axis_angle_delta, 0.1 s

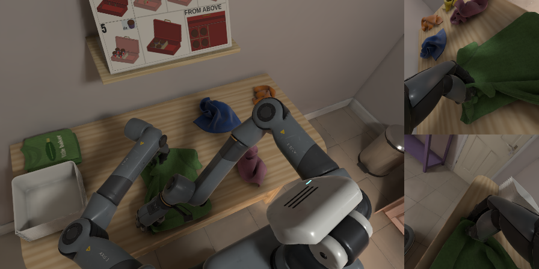R 358 168 787, -1 -1 -100, 4 100 -1, 10, tips 17 35 122, 25 61 124, 6 62 124, -14 61 121. L 570 74 826, -2 30 -95, -9 95 30, 0, tips 17 -47 120, 25 -60 125, 6 -59 124, -13 -53 121. Base. Camera 63 228 1757, 48 -33 -81, -45 -89 10

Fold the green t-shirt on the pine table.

right position: 0.0 -0.1 -0.3; rotation: -0.92 0.36 -0.17 0.2; gripper: 1.4; thumb: 0.0 -0.1 0.0; index: 0.0 -0.1 0.0; middle: 0.0 0.1 0.0; ring: 0.0 -0.3 0.0
left position: 0.0 0.0 0.0; thumb: 0.5 -2.4 -1.4; index: -0.2 2.4 -1.0; middle: 0.0 1.0 -0.5; ring: 0.0 -0.1 0.0
base: 0.0 0.0 0.0
